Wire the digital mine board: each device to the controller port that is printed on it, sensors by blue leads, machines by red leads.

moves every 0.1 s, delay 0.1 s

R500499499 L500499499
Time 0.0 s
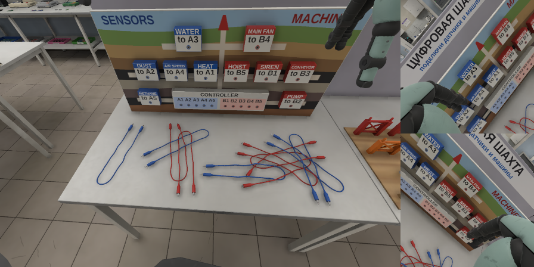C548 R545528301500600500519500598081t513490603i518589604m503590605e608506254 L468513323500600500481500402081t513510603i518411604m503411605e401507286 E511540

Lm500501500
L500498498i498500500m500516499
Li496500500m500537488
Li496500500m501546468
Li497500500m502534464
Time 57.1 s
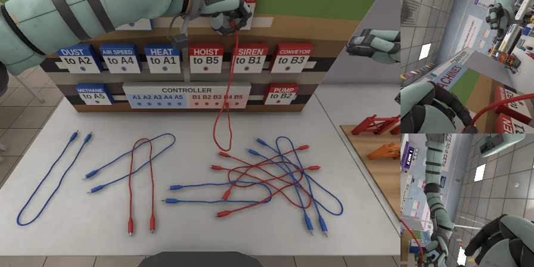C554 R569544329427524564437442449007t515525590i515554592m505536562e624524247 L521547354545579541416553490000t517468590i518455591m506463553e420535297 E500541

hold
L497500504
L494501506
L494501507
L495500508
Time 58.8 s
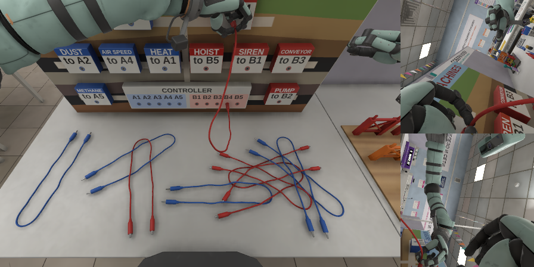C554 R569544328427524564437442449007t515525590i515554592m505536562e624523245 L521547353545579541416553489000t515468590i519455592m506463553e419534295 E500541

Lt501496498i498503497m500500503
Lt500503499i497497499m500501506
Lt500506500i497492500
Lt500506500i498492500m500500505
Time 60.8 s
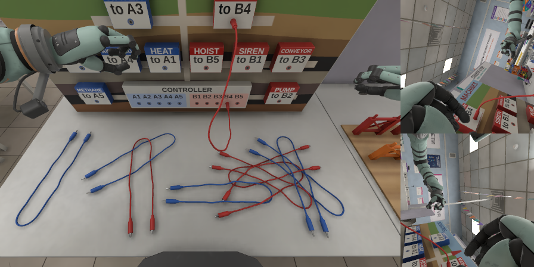C554 R573555314433545560433429479007t515525590i515554592m505536562e632531228 L467549321558565549426567497007t515475590i515447592m506464562e372546254 E500541

R504509486492502502500 L452516480503501494500e488547454
R504510485492502503500 L447518478503500494500e497567455
R503510486493502503500 L442519478503500494500e508576457
R502507488494501503500e502509490 L441520478503499494500e519573463
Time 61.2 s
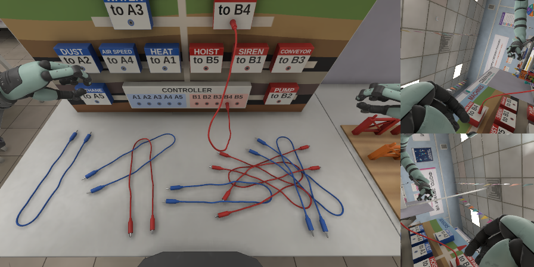C554 R575561308433549556436424490007t515525590i515554592m505536562e634534221 L445556312563557552432573501007t515475590i515447592m506464562e367567234 E500541

R502506491495501502500e502510492 L448518480502499494500e523559473
R502505493496501502500e501508494 L458515484501500495500e521542484
R502503495 L473510490e514525492
L489505495
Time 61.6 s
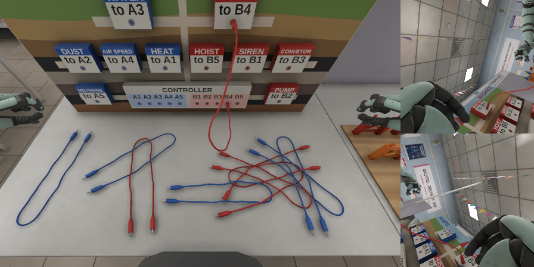C554 R575564305433550554438421497007t515525590i515554592m505536562e635538217 L424563304567550554439579503007t515475590i515447592m506464562e376593221 E500541

L498500498500500500500
L499499499
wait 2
B500501501
B501505508
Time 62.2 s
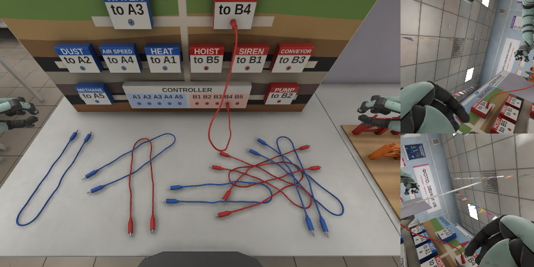C554 R576564305433551554438421496007t515525590i515554592m505536562e635538216 L423564304567550554439579503007t515475590i515447592m506464562e377595220 E500541

B501512521
B502521535
B502529548
B502535558
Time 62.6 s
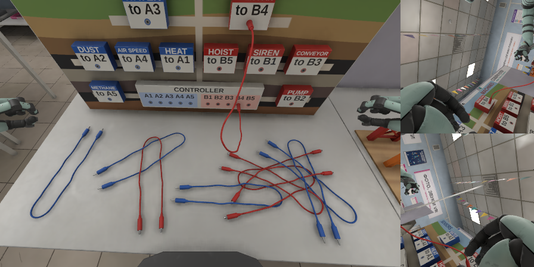C554 R575564305432550554439421496007t515525590i515554592m505536562e633538217 L422564304567551554438578503007t515475590i515447592m506464562e375595220 E500541

B502539565
B502542569
B501543572
B501542571
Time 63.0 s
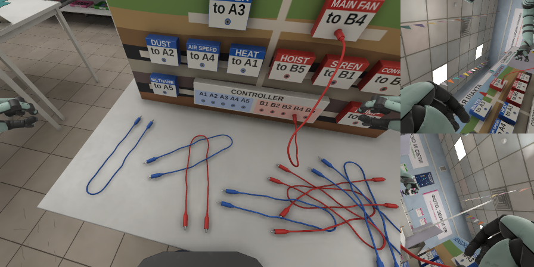C554 R575564304432551554438421496007t515525590i515554592m505536562e635538216 L423564303567550554439579503007t515475590i515447592m506464562e377595220 E500541

B502540566
B502536558
B501530549
B501523538
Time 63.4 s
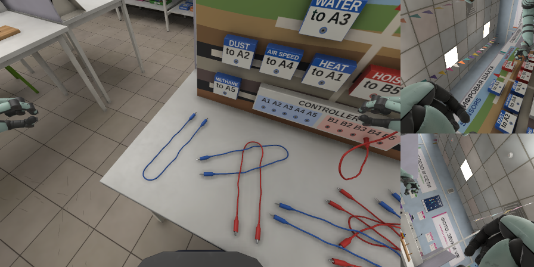C554 R576564304433551554438422496007t515525590i515554592m505536562e636538216 L423564303567550554439579503007t515475590i515447592m506464562e378595220 E500541

B501514525
B501506511
hold
hold
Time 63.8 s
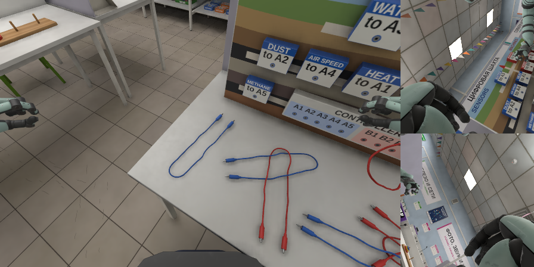C554 R576564304433551554438422496007t515525590i515554592m505536562e636538216 L423564304567550554439579503007t515475590i515447592m506464562e378595220 E500541

hold
hold
hold
hold
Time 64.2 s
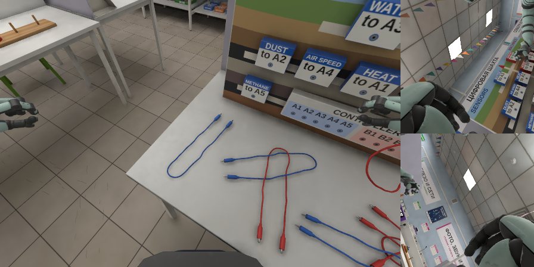C554 R576564305433551554438421496007t515525590i515554592m505536562e635538216 L423564304567550554438579503007t515475590i515447592m506464562e377595220 E500541

hold
hold
hold
hold
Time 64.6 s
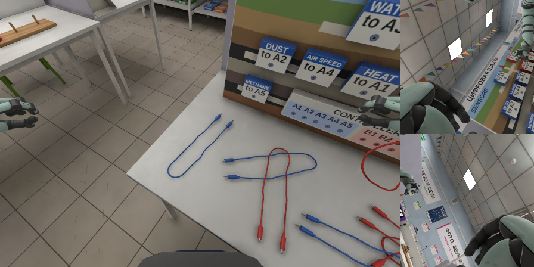C554 R576564305433550554438421496007t515525590i515554592m505536562e635538216 L423564304567550554438579503007t515475590i515447592m506464562e377595220 E500541

Re501506499
Re503516496
Re503522496
Re502524497
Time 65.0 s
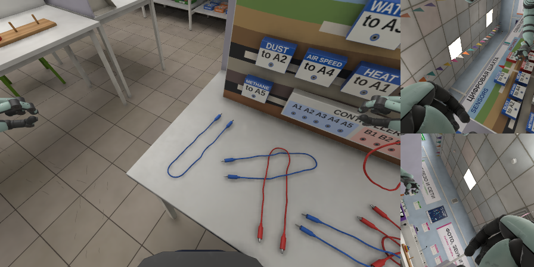C554 R576564305433551554438421497007t515525590i515554592m505536562e635542215 L423564304567550554439579503007t515475590i515447592m506464562e378595220 E500541

Re502530496
Re501530498
Re499529498
Re498532499
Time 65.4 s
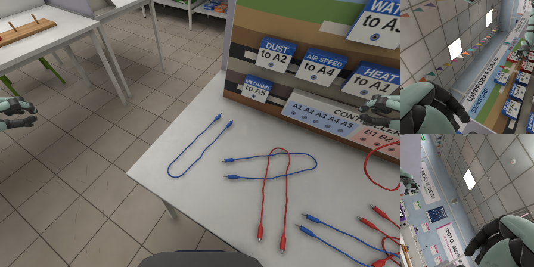C554 R575563304433550554438421496007t515525590i515554592m505536562e636554214 L423564303567550554438579503007t515475590i515447592m506464562e377595220 E500541

R498498498500498499500e497528504
R488498494500492496500e500508510
R477498490501485492500e502488521
R469499490502478488500
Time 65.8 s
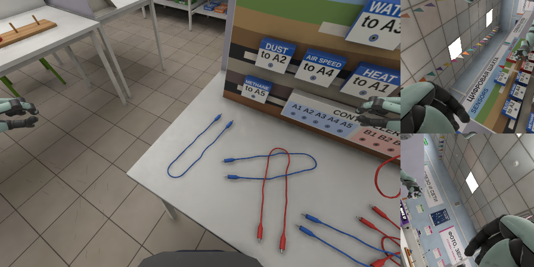C554 R572564303430553548436424491007t515525590i515554592m505536562e635562218 L423564304567550554438579503007t515475590i515447592m506464562e377595220 E500541

R465501490503474487500
R466504492504474487500
R469505494506474487500e493491549 Le500501501
R471507497507474487500e489512552
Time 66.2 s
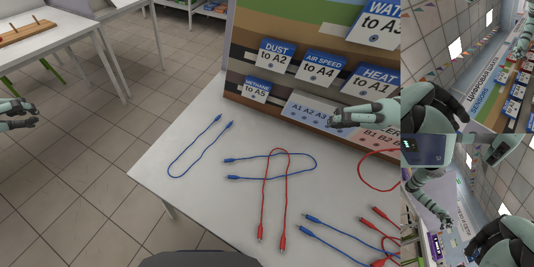C554 R558566299428564527431437465007t515525590i515554592m505536562e635553232 L423564304567550554438579503007t515475590i515447592m506464562e377595220 E500541

R471509499508473488500
R471512502509473489500
R472515505511474489500
R474518507512474490500
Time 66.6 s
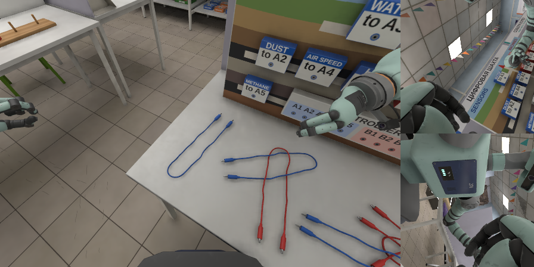C554 R546571298434575506443455431007t515525590i515554592m505536562e628559256 L423564303567550554438579503007t515475590i515447592m506464562e377595220 E500541

R476522509512474492500
R478527512513474493500
R480532515514474494500
R483538518514475496500
